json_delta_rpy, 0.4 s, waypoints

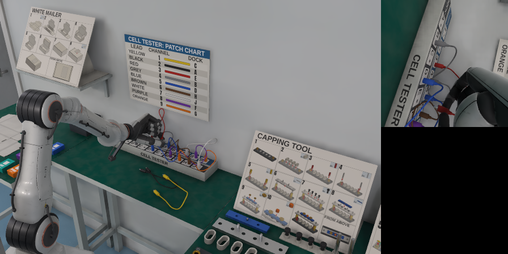R 731 -163 107, 38 -81 -45, 91 42 0, 0, tips 24 51 153, 26 79 156, 9 64 89, -15 60 80, -31 59 73. Base. Camera -620 -691 983, 83 26 -49, 29 -96 -1

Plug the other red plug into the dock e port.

{"arm": {"position": {"x": 15.0, "y": -3.9, "z": -15.7}, "rotation": {"roll": 0.1, "pitch": 0.0, "yaw": 0.0}, "thumb": {"thumb_x": 1.3, "thumb_y": 9.3, "thumb_z": -3.8}, "index": {"index_x": 1.7, "index_y": -9.9, "index_z": -5.0}, "middle": {"middle_x": 0.0, "middle_y": 0.1, "middle_z": 0.1}, "ring": {"ring_x": 0.0, "ring_y": -0.3, "ring_z": -0.1}, "little": {"little_x": 0.9, "little_y": -0.4, "little_z": 0.6}}}
